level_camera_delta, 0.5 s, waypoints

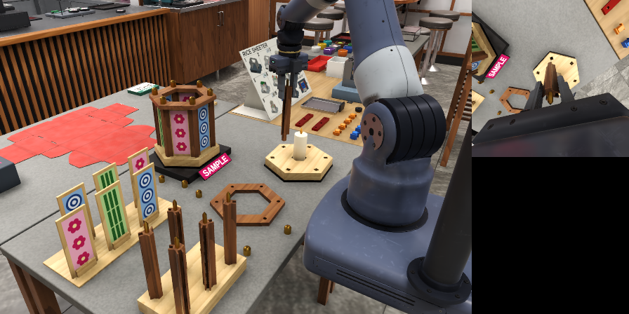R 155 404 1108, 0 100 -1, 87 0 49, 31. Base. Camera 628, 0 49 87, 100 1 0

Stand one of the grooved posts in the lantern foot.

R505521511501501500470 B500500500
